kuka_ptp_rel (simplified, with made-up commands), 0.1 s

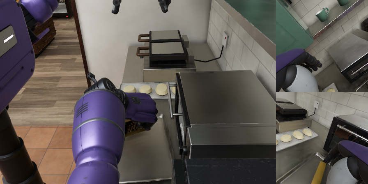R joints 79 24 -93 122 -138 63 -92, 556 114 88, -15 31 -94, 91 42 0, 71, tips 26 15 218, 26 147 219, 11 79 109, -18 75 98, -39 73 89. L joints 122 54 -77 122 91 -99 68, 593 300 532, 0 0 -100, -100 0 0, 168, tips 26 19 216, 37 -182 218, 7 -183 219, -22 -184 213, -49 -181 180. Torso joints 546. Camera 638 -681 774, -6 83 -55, 100 4 -5

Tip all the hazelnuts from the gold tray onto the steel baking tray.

R: PTP_REL {A1 -1.91, A2 1.95, A3 0.93, A4 0.05, A5 -0.50, A6 -3.39, A7 0.64}
R: GRIP(56.2)
